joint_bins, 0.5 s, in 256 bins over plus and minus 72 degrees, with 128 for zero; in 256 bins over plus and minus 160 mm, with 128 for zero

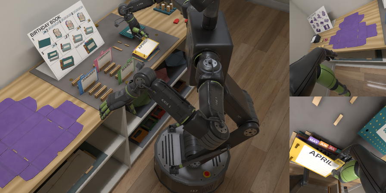R joints 77 69 -95 77 -77 104 -134, 314 -421 865, -82 47 -33, 16 -36 -92, 16, tips 15 32 124, 21 62 126, 3 62 125, -12 63 121, -27 64 109. L joints 91 88 -61 119 85 -84 31, 402 390 1098, 0 0 -100, -100 0 0, 96, tips 15 12 123, 21 -106 124, 4 -106 125, -13 -107 122, -28 -104 102. Torso joints 395. Base. Camera 274 1145 1990, 2 -69 -73, -100 -2 -2

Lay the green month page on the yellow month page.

131 146 131 144 120 121 125 42 128 128 128 128 128 128 128 128 128 128 128 129 128 129 128 128 128 128 128 128 128 128 255 128 128 128 128 128 128 128 128 128 128 128 128 128 128 128 128 128 128 128
